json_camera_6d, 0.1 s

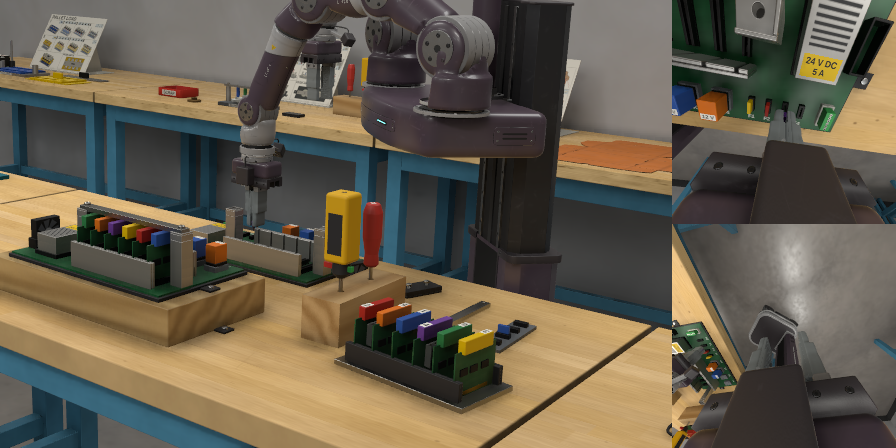R -37 -300 2371, -4 97 24, 59 -17 79, 40. L -163 -9 2090, -4 97 24, -80 -18 57, 4. Base. Camera 1415, 4 -97 -24
{"right": {"position": [-0.037, -0.300, 2.371], "rotation": [-0.803, -0.175, 0.570, 0.595, -0.169, 0.786], "gripper": 0.040}, "left": {"position": [-0.163, -0.009, 2.090], "rotation": [-0.598, 0.173, -0.783, -0.801, -0.176, 0.573], "gripper": 0.004}, "base": [0.000, 0.000, 0.000]}

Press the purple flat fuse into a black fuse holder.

{"right": {"position": [-0.037, -0.299, 2.371], "rotation": [-0.803, -0.175, 0.570, 0.595, -0.168, 0.786], "gripper": 0.040}, "left": {"position": [-0.164, -0.003, 2.091], "rotation": [-0.598, 0.173, -0.783, -0.801, -0.176, 0.573], "gripper": 0.000}, "base": [0.000, 0.000, 0.000]}
